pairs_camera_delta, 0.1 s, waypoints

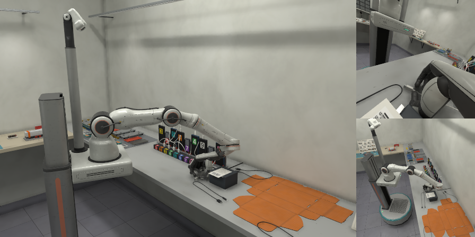R 113 356 1716, -30 95 6, -86 -30 41, 4, tips 25 48 154, 25 85 157, 9 62 105, -14 57 94, -31 55 85. Base. Camera 1538, -1 -97 -24

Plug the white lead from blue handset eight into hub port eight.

position x=-1 y=-1 z=+0 rotation rx=-0.5 ry=-0.2 rz=-0.7 grip=-4 thumb thumb_x=+0 thumb_y=+5 thumb_z=+0 index index_x=+1 index_y=-6 index_z=-1 middle middle_x=+0 middle_y=+0 middle_z=+0 ring ring_x=+0 ring_y=+1 ring_z=+0 little little_x=+0 little_y=+0 little_z=+0 | base forward=+0 left=+1 turn_left=+0.0
